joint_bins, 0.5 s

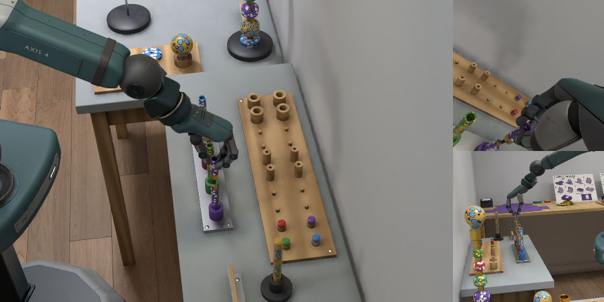R joints -8 -2 116 29 0, 532 79 169, 0 0 -100, 99 14 0, 7, tips 15 37 124, 24 58 126, 6 59 125. Torso joints 491. Base. Camera 835 -831 1210, -20 65 -73, 96 27 -2

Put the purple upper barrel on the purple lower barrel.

127 131 134 120 129 0 128 128 128 128 128 128 128 128 128 128 128 128 128
